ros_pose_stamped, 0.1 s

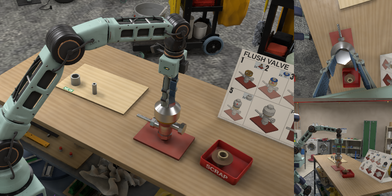R 593 -126 210, -1 0 -100, 93 36 0, 46. Base. Camera -177 -844 1038, 53 57 -62, 76 -65 5
pose: {position: {x: 0.5932, y: -0.1257, z: 0.2102}, orientation: {x: -0.565, y: -0.825, z: 0.000, w: 0.003}}
gripper: {position: 0.0462}
base: {forward: 0.0000, left: 0.0000, turn_left: 0.000}

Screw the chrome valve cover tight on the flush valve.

pose: {position: {x: 0.5934, y: -0.1257, z: 0.2099}, orientation: {x: -0.579, y: -0.815, z: 0.000, w: 0.003}}
gripper: {position: 0.0341}
base: {forward: -0.0001, left: 0.0000, turn_left: 0.000}
